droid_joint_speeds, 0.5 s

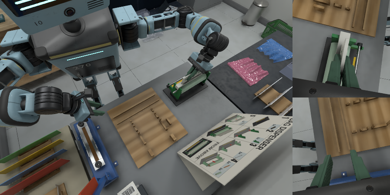R joints 125 31 -83 108 -66 71 -26, 428 -7 214, -10 49 -86, 98 21 1, 36. L joints 113 94 -76 103 -59 89 -66, 388 466 172, 10 -49 -87, -98 -22 1, 6. Torso joints 414. Base. Camera 736 94 758, -46 18 -87, 35 94 0

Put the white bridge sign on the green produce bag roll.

[0.00, 0.00, 0.00, 0.00, 0.00, 0.00, 0.00, 0.67, 0.00, 0.00, 0.00, 0.00, 0.00, 0.00, -0.01, 0.64, 0.000, 0.000, 0.000, 0.000]
